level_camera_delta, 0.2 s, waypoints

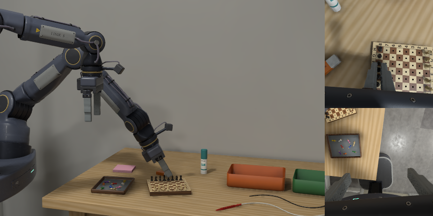R -215 259 1518, 0 100 0, -9 0 -100, 110. L 24 504 1715, 50 86 6, 11 1 -99, 6. Camera 1347, 0 15 99, 100 0 0

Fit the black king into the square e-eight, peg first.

R500500500 L500500500499500500510
